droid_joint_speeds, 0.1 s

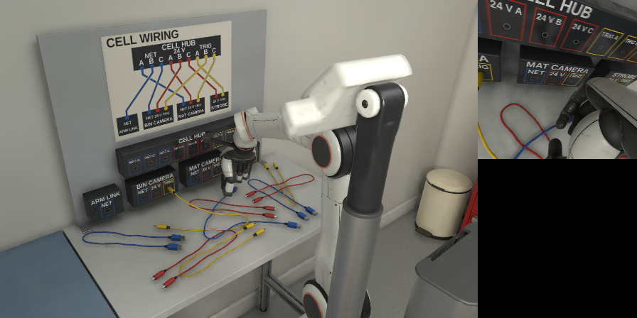R joints 14 1 110 -14 48 9, 592 -94 41, -9 24 -97, 84 -51 -20, 8, tips 24 46 154, 25 88 157, 9 62 105, -14 57 94, -31 56 84. Torso joints 339. Base. Camera -317 573 772, 69 -55 -47, -62 -79 1

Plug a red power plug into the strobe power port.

[0.28, -0.01, -0.05, 0.67, 0.01, -0.98, 0.94, 0.000, 0.000, 0.000, 0.000, 0.000, 0.000, 0.000, 0.000, 0.000, 0.000, 0.000, 0.000, 0.000, 0.000, 0.000, 0.000, 0.000, 0.000, 0.00]
